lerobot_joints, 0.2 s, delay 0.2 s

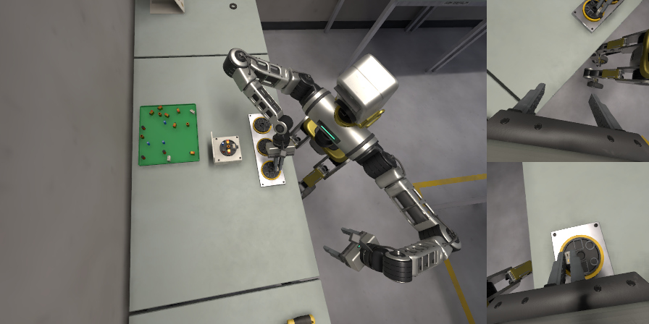R joints 115 41 -108 142 -103 51 48, 310 -29 49, 27 46 -85, 86 -51 0, 10. L joints 122 74 -96 100 -55 99 -55, 379 306 178, 0 -42 -91, -100 -1 0, 84. Torso joints 297. Base. Camera 700 60 953, -29 -21 -93, -77 63 10
{"right_j1.pos": 115.4, "right_j2.pos": 41.2, "right_j3.pos": -107.9, "right_j4.pos": 142.2, "right_j5.pos": -102.7, "right_j6.pos": 50.8, "right_j7.pos": 48.4, "right_grip.pos": 9, "left_j1.pos": 122.0, "left_j2.pos": 74.0, "left_j3.pos": -96.2, "left_j4.pos": 100.4, "left_j5.pos": -54.5, "left_j6.pos": 99.1, "left_j7.pos": -55.0, "left_grip.pos": 76, "t1.pos": 297.3, "forward.pos": 0.0, "left.pos": 0.0, "turn_left.pos": 0.0}

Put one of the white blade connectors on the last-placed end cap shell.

{"right_j1.pos": 114.3, "right_j2.pos": 40.9, "right_j3.pos": -108.5, "right_j4.pos": 142.4, "right_j5.pos": -104.8, "right_j6.pos": 50.8, "right_j7.pos": 49.4, "right_grip.pos": 0, "left_j1.pos": 122.0, "left_j2.pos": 74.0, "left_j3.pos": -96.3, "left_j4.pos": 100.4, "left_j5.pos": -54.5, "left_j6.pos": 99.1, "left_j7.pos": -55.1, "left_grip.pos": 76, "t1.pos": 297.2, "forward.pos": 0.1, "left.pos": -0.1, "turn_left.pos": 0.0}
